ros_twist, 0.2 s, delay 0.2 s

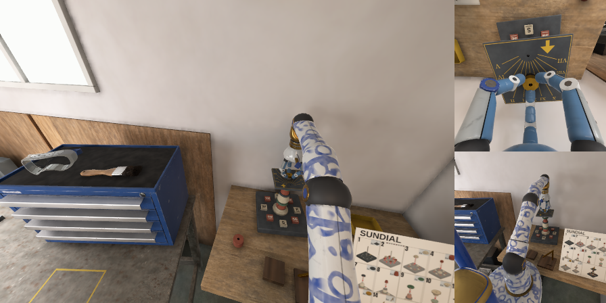R 652 20 286, -1 -1 -100, 49 87 -1, 22, tips 0 -18 146, 18 8 146, -16 10 146. Base. Camera 27 171 771, 82 19 -53, 23 -97 0

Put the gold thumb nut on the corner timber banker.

twist: {linear: {x: 0.002, y: 0.000, z: 0.000}, angular: {x: -0.01, y: -0.02, z: 2.04}}
gripper: {position: 0.007}
thumb: {thumb_x: 0.000, thumb_y: 0.000, thumb_z: 0.000}
index: {index_x: 0.000, index_y: 0.000, index_z: 0.000}
middle: {middle_x: 0.000, middle_y: 0.000, middle_z: 0.000}
cmd_vel: {linear: {x: 0.000, y: 0.000}, angular: {z: 0.00}}
